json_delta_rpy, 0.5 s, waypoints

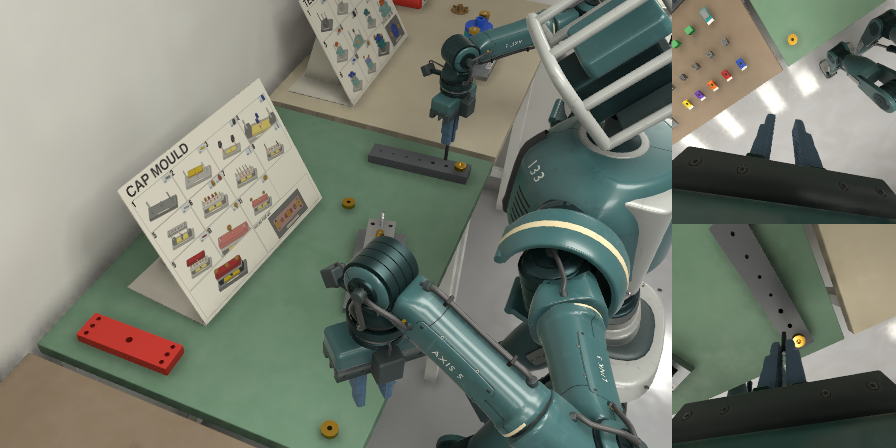R 349 -332 110, 0 0 -100, -27 -96 0, 7. L 220 479 302, 0 0 -100, -72 -70 0, 24. Base. Camera 61 967 1046, 29 -68 -68, -92 -40 1

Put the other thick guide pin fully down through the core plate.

{"right": {"position": {"x": 21.2, "y": 179.8, "z": 54.1}, "rotation": {"roll": 0.2, "pitch": 0.3, "yaw": 20.0}, "grip": 0.00}, "left": {"position": {"x": 0.1, "y": 0.1, "z": -0.4}}, "base": {"forward": -0.1, "left": -0.1, "turn_left": 0.0}}
